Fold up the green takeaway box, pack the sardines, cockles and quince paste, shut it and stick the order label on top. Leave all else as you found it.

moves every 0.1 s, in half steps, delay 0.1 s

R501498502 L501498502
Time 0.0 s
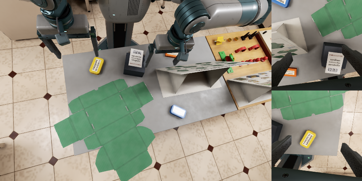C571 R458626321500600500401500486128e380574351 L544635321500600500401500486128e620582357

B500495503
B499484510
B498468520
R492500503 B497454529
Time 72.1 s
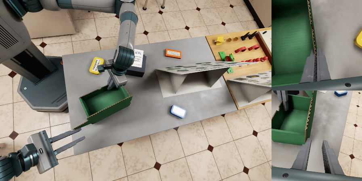C571 R460663248567565537548500412028e334640207 L485685307474595484453503588002e502633403

R485490559
R499484555500500500527
R515478550
R526474545500498500510
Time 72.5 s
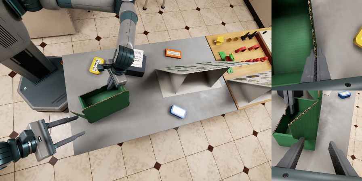C571 R458662256568564536547500412063e333638207 L485685308474595483455503589002e502633403

R536474541
R544476536
R550476530
R555476524502500499489
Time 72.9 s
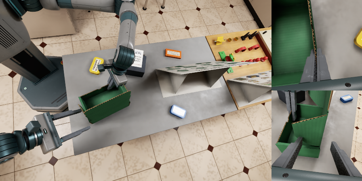C571 R464658262567565536548500412073e340636209 L485685307473595483453503588002e502633403

R555478520
R555482515500500500473 L497500502
R548488512
R542492507500502500480
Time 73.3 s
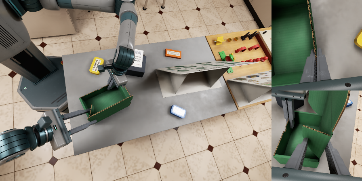C571 R472655265567565537548500412044e349634212 L485685307474595483452503588002e502633403

R532494501
R523496499501502497484
hold
R507498500
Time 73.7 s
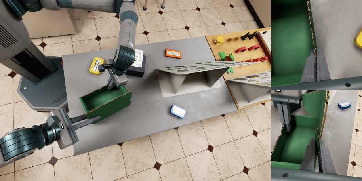C571 R477655265567565536547500412009e354633214 L486685308474595483452503588002e502633404

R503498501500500500500
hold
hold
hold
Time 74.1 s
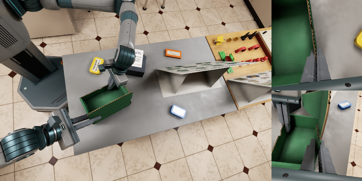C571 R478655265567565536548500412009e355633214 L486685308473595482452503587002e502633404

hold
R493498504502498499500
R484498505502496499536
R465500501e474502488
R445500488500498500540
R420500468500498500521 L500500500500498500500
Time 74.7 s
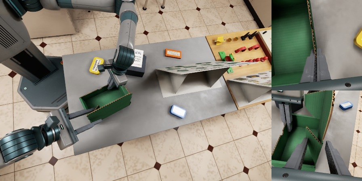C571 R475655266566564538549500413057e354634214 L485685308474595483453503588002e502633403

R400500454498500504500 L504492502500494500517
R384512474491500515493 L502460506496494500500
R372526507483500530504 L497422514491494496518
R363536542476498541500e473438491 L487396527490490495500e497478518
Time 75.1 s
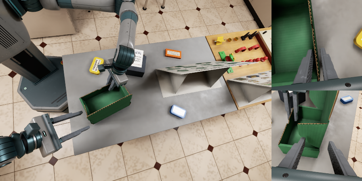C571 R461656260564567536549500413059e342633209 L486683308475595482451503587029e502633404

R366538554472498546500 L477396543491482494512
R397530544479500537500e504446502 L466424562495466496500e490466570
Re509466504 L456458580500452500515e483466589
R471510511494500513500 L449482591507440503500
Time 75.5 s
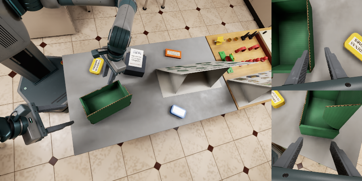C571 R443661267549583527549499413070e338624208 L483669314480595476442509581054e501629411

R489500505 L443492597509436506515
L442498598509434506500
L443500600509434506529
L442500603510434505500
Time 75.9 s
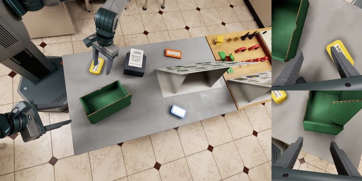C571 R441662268546585526549500413070e339622208 L475668329487595473418505557085e498625426

L446500598510436505500
L459500573508452505500
hold
hold
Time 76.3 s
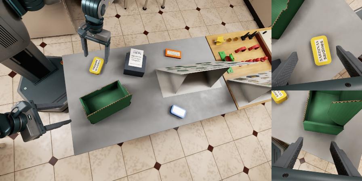C571 R441662268546585526550500413070e339622208 L468668342493596474404501530100e493624439

hold
hold
hold
L496498500
hold
